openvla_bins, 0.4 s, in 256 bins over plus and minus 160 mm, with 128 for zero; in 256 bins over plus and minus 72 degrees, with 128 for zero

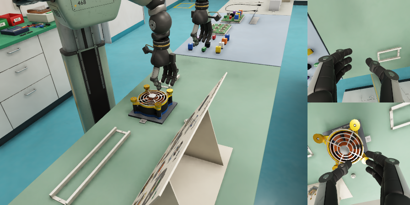R 37 -75 958, 6 82 56, 64 -46 61, 34, tips 0 -27 145, 23 25 147, 0 25 147, -23 25 147. L 222 -296 1181, 6 84 54, -71 41 -57, 34, tips 0 27 145, 23 -25 147, 0 -25 147, -23 -25 146. Base. Camera 573, -8 -84 -54

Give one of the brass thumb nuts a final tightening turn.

146 128 133 125 68 88 69 128 128 128 128 128 128 128 128 128 128 128 128 128 128 128 128 128 128 68 128 128 128 128 128 128 128 128 128 128 128 128 128 128 128
